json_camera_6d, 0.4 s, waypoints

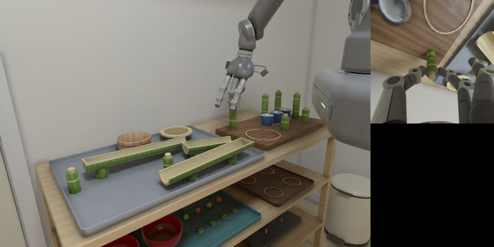R 199 -92 1021, -16 93 34, -49 22 -84, 24, tips 0 -26 175, 30 94 176, 0 22 177, -30 95 176. Base. Camera 355, -4 -96 -29
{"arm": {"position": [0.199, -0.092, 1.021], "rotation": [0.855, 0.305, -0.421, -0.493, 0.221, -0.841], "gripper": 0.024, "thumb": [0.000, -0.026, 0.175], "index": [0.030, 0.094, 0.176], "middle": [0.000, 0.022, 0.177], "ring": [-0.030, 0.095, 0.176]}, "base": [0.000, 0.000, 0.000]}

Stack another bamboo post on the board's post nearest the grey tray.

{"arm": {"position": [0.200, -0.085, 1.024], "rotation": [0.855, 0.305, -0.421, -0.493, 0.222, -0.841], "gripper": 0.019, "thumb": [0.000, -0.025, 0.175], "index": [0.030, 0.094, 0.176], "middle": [0.000, 0.020, 0.177], "ring": [-0.030, 0.095, 0.176]}, "base": [0.000, 0.000, 0.000]}
